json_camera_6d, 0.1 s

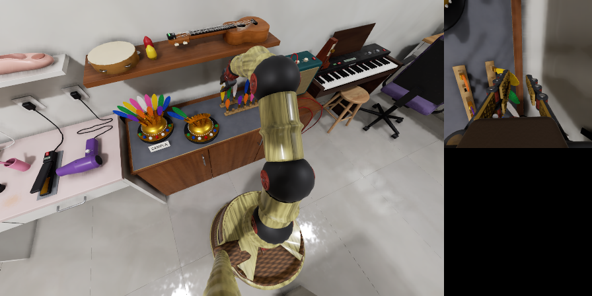R 6 -402 966, -23 -7 97, -31 -94 -14, 32. Base. Camera 809, 0 -51 -86
{"arm": {"position": [0.006, -0.402, 0.966], "rotation": [-0.924, 0.330, -0.193, -0.307, -0.942, -0.139], "gripper": 0.032}, "base": [0.000, 0.000, 0.000]}

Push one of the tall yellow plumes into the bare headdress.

{"arm": {"position": [0.006, -0.402, 0.966], "rotation": [-0.924, 0.329, -0.194, -0.306, -0.942, -0.139], "gripper": 0.000}, "base": [0.000, 0.000, 0.000]}
